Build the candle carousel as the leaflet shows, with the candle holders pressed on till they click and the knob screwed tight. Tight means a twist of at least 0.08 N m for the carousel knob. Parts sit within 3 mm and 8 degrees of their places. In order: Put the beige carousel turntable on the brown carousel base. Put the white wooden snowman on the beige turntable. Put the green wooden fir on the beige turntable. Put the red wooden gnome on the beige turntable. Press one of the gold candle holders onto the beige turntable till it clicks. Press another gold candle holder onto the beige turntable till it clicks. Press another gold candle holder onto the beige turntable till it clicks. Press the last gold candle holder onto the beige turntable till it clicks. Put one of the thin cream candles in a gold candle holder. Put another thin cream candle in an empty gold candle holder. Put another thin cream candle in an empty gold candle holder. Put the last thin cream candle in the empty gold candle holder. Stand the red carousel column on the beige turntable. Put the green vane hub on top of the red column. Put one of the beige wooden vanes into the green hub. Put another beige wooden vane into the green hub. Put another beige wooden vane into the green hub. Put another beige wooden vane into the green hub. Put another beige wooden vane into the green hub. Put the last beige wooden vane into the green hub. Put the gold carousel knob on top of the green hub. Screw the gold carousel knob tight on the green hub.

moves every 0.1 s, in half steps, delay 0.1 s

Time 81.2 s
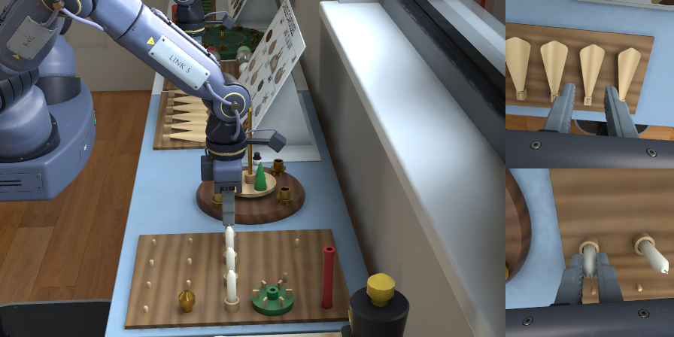C526 R491675544500600500505500400013e437562524 L467661672500600500505500400030e421541688

R498462501
R498470501
R498482501
hold
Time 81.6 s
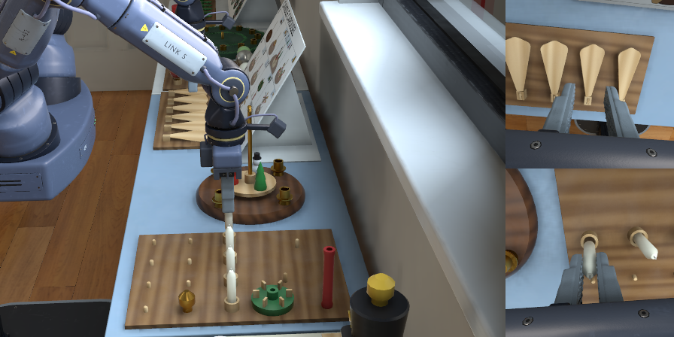C526 R491669544500600500505500400013e434559525 L467660672500600500505500400030e421541688

R498498501
hold
R499498503
R510494512
R523490525
R542482547
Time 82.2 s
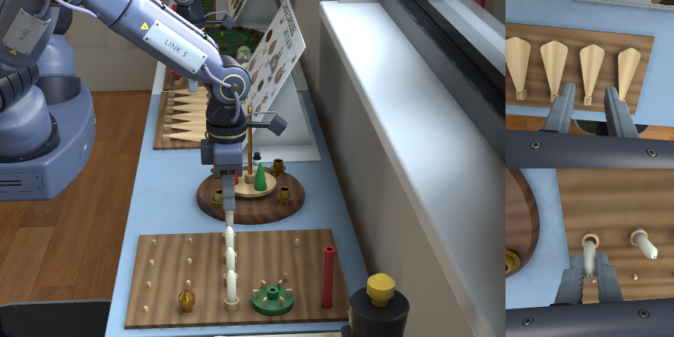C526 R493668546500600500505500400013e436560526 L467660672500600500505500400030e421541688

R558476565
R572472580e555524534
R574472586e557528542
R566474596e557528552
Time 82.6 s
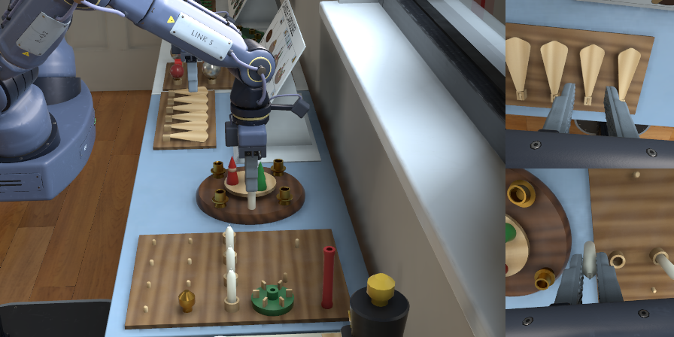C526 R505663559500600500505500400013e446564533 L467660672500600500505500400030e421540688

R553476606e552524559
R537482614
R521488619
R504498614
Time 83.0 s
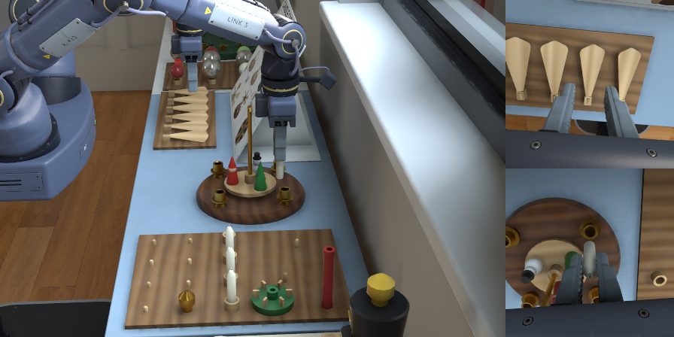C526 R516659581500600500505500400013e455568546 L467660672500600500505500400030e421540688

R494502610
R490512589
R492518569
R494520539
